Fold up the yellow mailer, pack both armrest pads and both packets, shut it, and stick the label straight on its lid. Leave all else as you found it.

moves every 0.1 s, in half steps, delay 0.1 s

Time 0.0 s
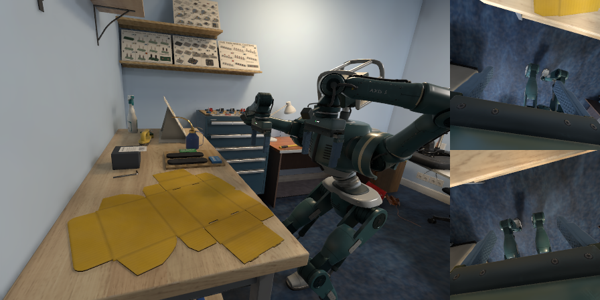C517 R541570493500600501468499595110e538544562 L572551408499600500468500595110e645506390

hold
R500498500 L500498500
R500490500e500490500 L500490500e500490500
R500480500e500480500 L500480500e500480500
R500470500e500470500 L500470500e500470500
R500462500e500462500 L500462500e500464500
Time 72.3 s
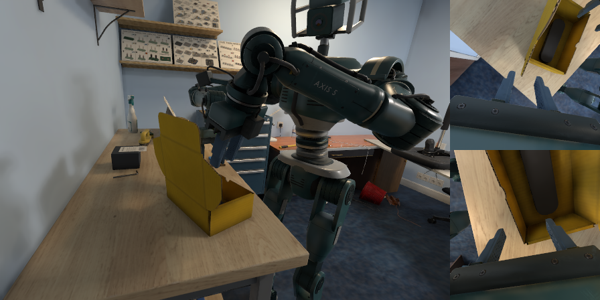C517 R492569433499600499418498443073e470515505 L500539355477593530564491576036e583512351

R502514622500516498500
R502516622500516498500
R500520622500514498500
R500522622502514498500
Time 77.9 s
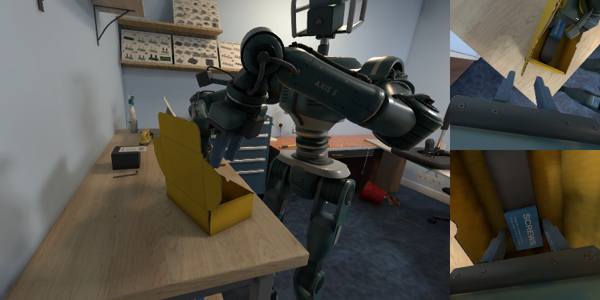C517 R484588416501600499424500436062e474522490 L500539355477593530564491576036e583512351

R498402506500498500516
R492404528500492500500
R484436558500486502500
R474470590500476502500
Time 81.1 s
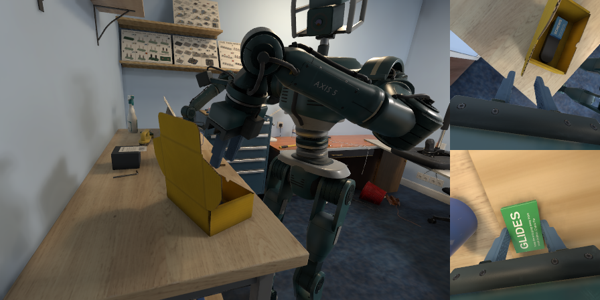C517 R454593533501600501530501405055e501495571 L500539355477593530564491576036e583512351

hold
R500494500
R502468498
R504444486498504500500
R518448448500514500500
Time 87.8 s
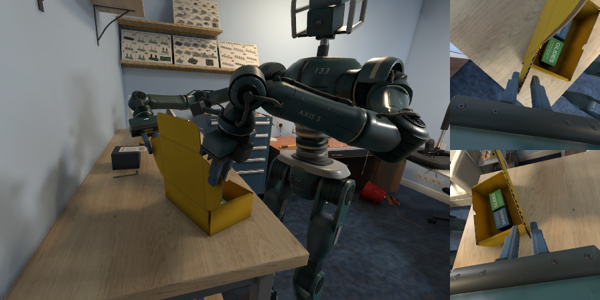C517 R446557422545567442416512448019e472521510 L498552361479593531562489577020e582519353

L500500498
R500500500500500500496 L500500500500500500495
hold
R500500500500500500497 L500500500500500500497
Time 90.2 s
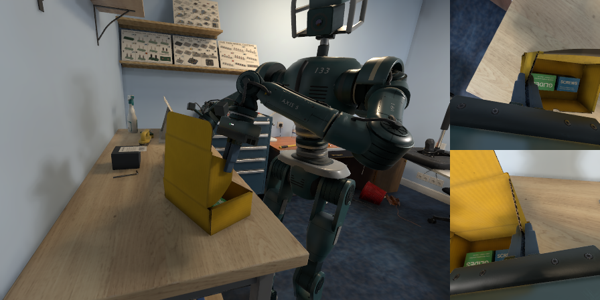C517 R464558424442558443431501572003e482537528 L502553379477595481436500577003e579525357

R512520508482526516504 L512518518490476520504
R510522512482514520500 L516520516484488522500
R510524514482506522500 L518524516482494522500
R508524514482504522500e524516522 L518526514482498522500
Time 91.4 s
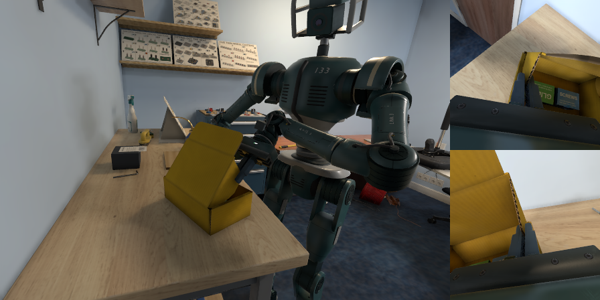C517 R471567428421507439439507579003e495550533 L509563387445567450428494569004e588536358

hold
L500500500500500500500
hold
hold
hold
L500500500
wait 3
L500500500500500500516
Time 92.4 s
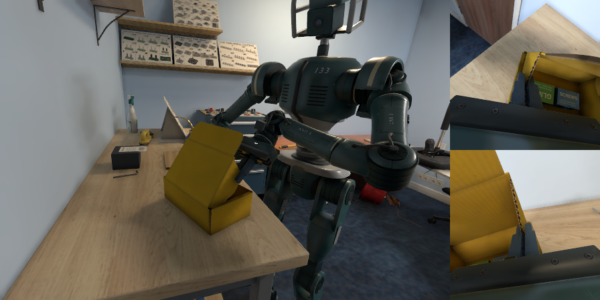C517 R471567428421507439439507579003e495550533 L509563387445567450428494569004e588536358

hold
hold
R496504502
L506492504
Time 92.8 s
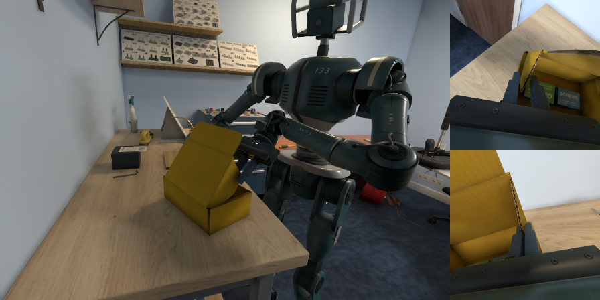C517 R471567428421507439440507579003e495550533 L509563387445567449428494569020e587536358

L532462526502502498500
L550430544502508494540
L540404538498530482500e478450482
L522388522496552468500e478392458
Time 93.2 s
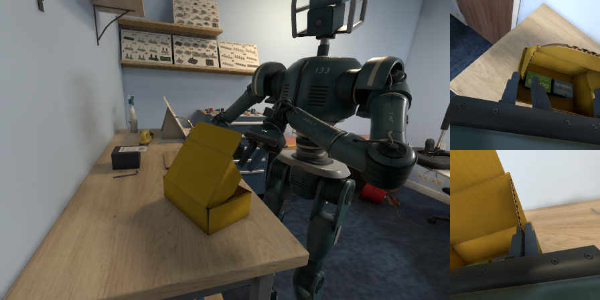C517 R471567428421507439440507579002e495550533 L516553394445569453432495573027e586535358

L510386514496564460500e488348448
L500398512496570458500e506334454
L478424508496574456500e504372478
L456450504496578452500e484424502
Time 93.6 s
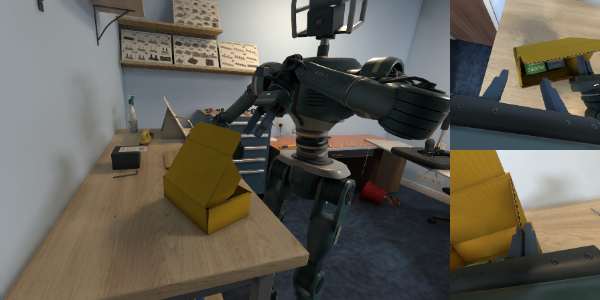C517 R471567428421507439440506580002e495551533 L517530396450583476474512596060e584507349

L434474502498584450500
L424490498498586452500
L424498494496582454500
L430498492496576456500
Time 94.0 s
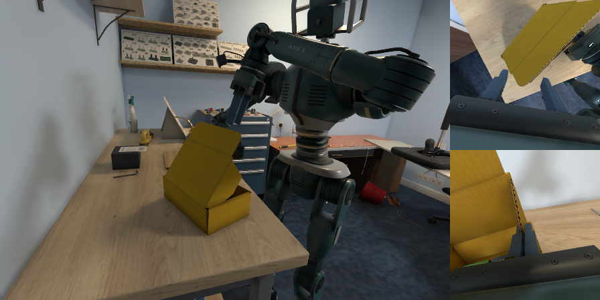C517 R471567428421507439440506580002e495550533 L503525396476597498539512591060e576495353

L446526494496562466500
L462556496496544478500
L492564506498522488500
L520550522498508496500
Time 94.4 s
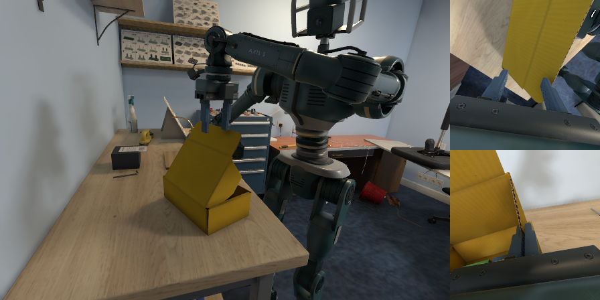C517 R471567428421507439440506580002e495550533 L494533395499600501573500568060e561494365

L532540526
L528540522
L520548516
L512556508
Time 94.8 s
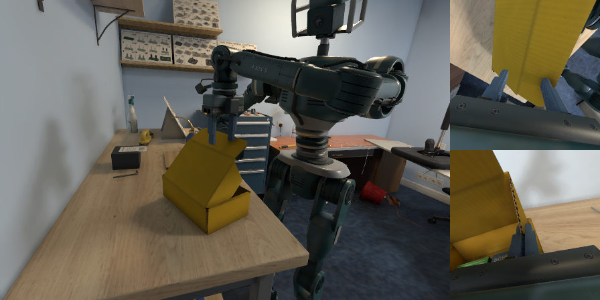C517 R471568428421508439440506579003e495550533 L499541400500600501575500567060e563499363

L500556500
L492552490500500500503
L486546486
L486538484498498500494
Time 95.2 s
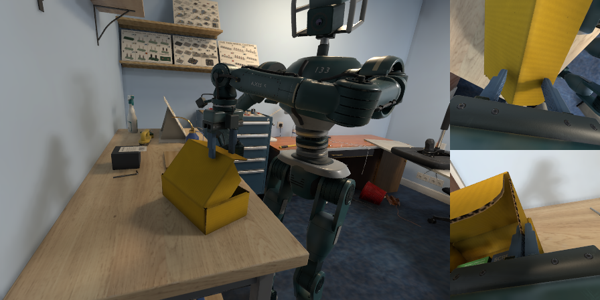C517 R470568428420508440440506580002e495550533 L499551401500600502575498566064e564505363

L488526486
L492516490
L498512494498500502494
hold
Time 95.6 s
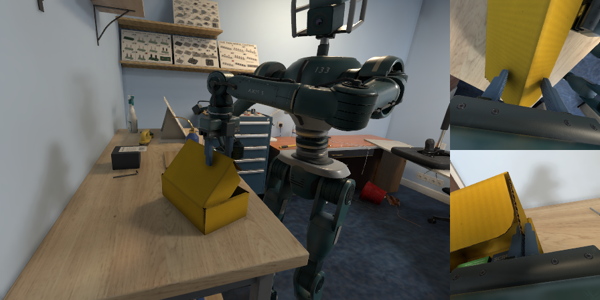C517 R470568428420508440440506580002e495550533 L497555398500600501574499567057e563507364

L502508500500500500496
hold
R500498500500500500515 L502508500500498498497
hold
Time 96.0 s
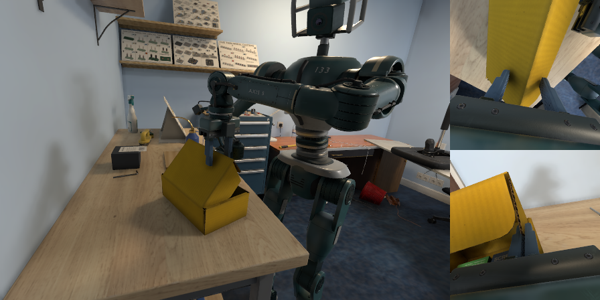C517 R470568428420508440440506580003e495550533 L497555398499600501575500567055e564507364

hold
hold
R504502500
R532500522
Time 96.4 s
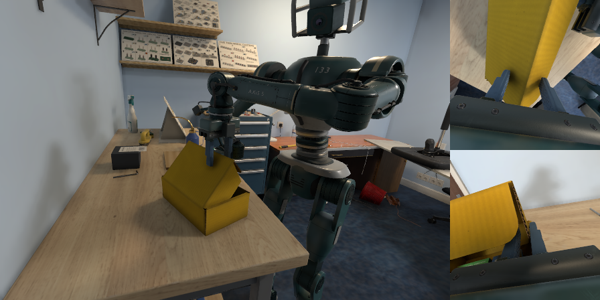C517 R470568428420508440440506580018e495550533 L497556399500600501574500567054e563508364

R568496552502500500514
R562492576516494506500
R530492588534488514500e486434578 L500504498498500500490e500494498
R480496590552486522500e466396582 L500508498490500510500
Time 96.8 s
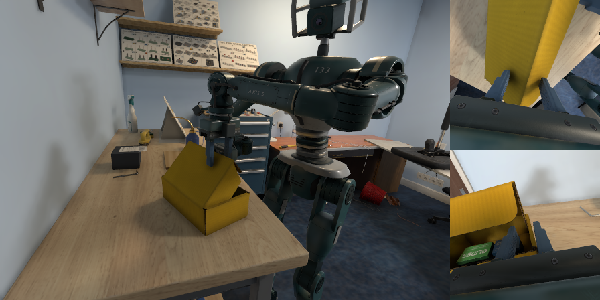C517 R481566441422511438438498578032e498548541 L497556399500600501574499567054e563508364

R440500590564484526500 L500514500482500520500
R414502584566486526500 L506524504476500526500
R404504576564490524500 L510534508474498528500
R398508572560492522500 L512538508476498528500
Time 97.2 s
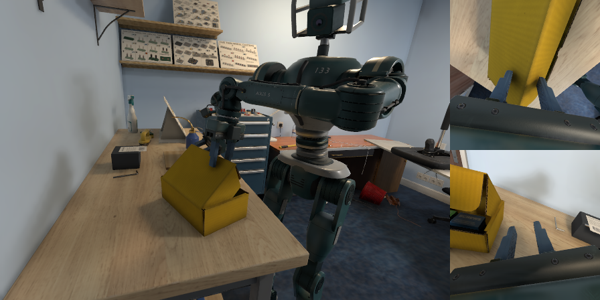C517 R468566459426525438435454560032e492523557 L498559400485598487574519565045e565507362

R394510568556492520500 L512536508478500526500
R394510568554494518500 L512536508478500524496
R396510570552494516500 L510536506478498524509
R400512572552492516500 L506532502482498522500
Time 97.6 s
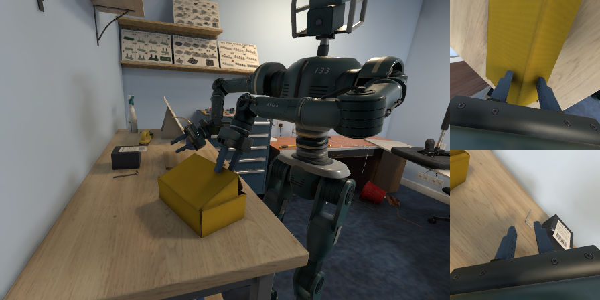C517 R446569474424538447441425530032e493505564 L501566402467590471568544560043e567510361

R402512574552492516500 L504526502488500516521
R406514580550490514500 L512518510504500496500
R412514582548490512500 L524512522522500472527
R442508558534492510500 L526504522534500460500e502498498
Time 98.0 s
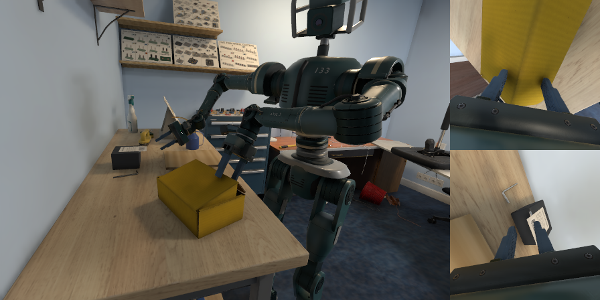C517 R425572491423548458450414494032e494499566 L503571404464588469566547559067e567514361

R478502522 L522500520536500458520e502498498
R498500504 L518498516534500464500e502506500
L516502514528500470509e498508504
L512514512520500478500
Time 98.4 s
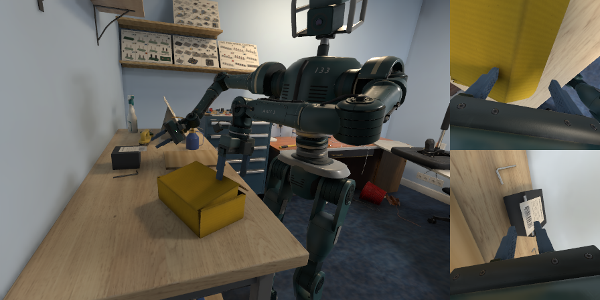C517 R420573496423550460453413484032e494498566 L508571408491599493574511566096e568514361

L510526510512500486500
L508528506
L504524504
L502524502
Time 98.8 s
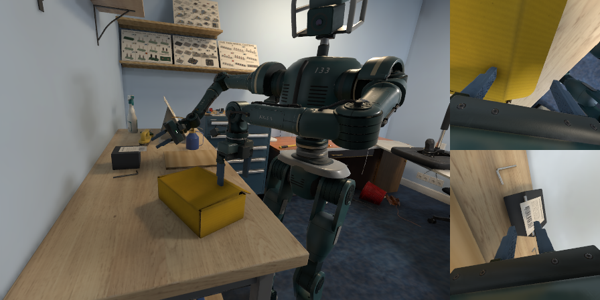C517 R420573496423549460453413484032e494498566 L509574410499600500575501567098e568517362

L502526502
L502524502
L502518502504500496460
L490490490504490496460
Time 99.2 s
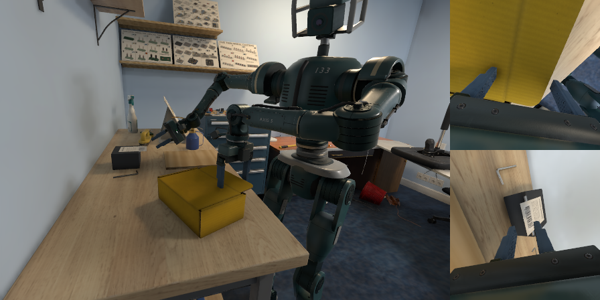C517 R420573496423549460453413484032e494498566 L509576410498600499574502567097e568518362

L478456476504474496460
L464446456502446498460
L466464448502420498460
L468480446500406500464
